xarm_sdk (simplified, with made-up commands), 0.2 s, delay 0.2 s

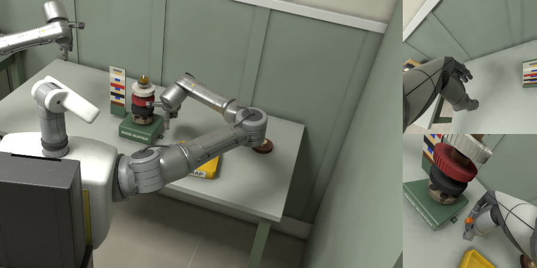R 636 -246 830, 0 0 -100, 100 5 0, 4, tips 17 36 122, 19 64 124, 7 49 68, -11 46 60. L 718 164 1060, 0 0 -100, -98 -19 0, 58, tips 13 -14 134, 25 -88 135, 6 -88 135, -11 -89 131. Base. Camera -850 -347 1929, 80 -2 -60, 5 -99 10
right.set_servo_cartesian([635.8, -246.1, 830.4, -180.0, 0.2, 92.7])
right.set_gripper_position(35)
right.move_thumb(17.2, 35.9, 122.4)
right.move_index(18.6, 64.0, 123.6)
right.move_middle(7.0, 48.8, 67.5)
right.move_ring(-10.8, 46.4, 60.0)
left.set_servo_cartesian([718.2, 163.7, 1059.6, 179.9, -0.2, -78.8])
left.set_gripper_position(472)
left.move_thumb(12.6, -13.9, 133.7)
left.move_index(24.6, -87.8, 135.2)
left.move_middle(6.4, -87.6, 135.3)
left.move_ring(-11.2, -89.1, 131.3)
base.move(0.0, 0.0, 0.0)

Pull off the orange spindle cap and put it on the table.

right.set_servo_cartesian([629.7, -259.0, 754.4, -180.0, 0.2, 92.6])
right.set_gripper_position(0)
right.move_thumb(17.3, 47.1, 118.9)
right.move_index(20.8, 52.5, 118.0)
right.move_middle(7.0, 48.4, 67.8)
right.move_ring(-10.7, 45.6, 60.6)
left.set_servo_cartesian([718.3, 163.7, 1059.6, 179.9, -0.2, -78.9])
left.set_gripper_position(471)
left.move_thumb(12.5, -14.1, 133.8)
left.move_index(24.6, -88.0, 135.2)
left.move_middle(6.4, -87.8, 135.3)
left.move_ring(-11.3, -88.9, 131.3)
base.move(0.1, 0.0, 0.0)
